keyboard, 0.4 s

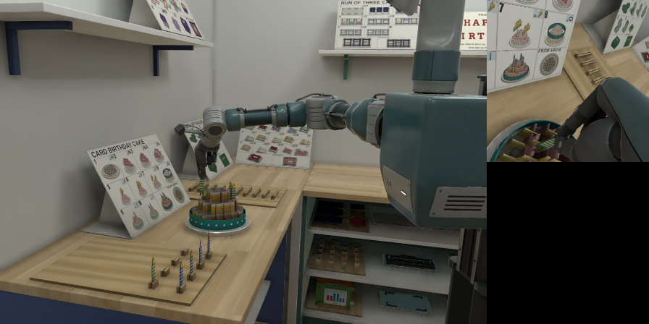R -131 326 1357, -2 100 6, -29 -6 95, 0, tips 15 38 125, 17 51 125, 7 44 69, -10 41 62, -21 40 56. Base. Camera 504, 0 20 98, 100 -2 0

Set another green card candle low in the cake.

> f4 s1
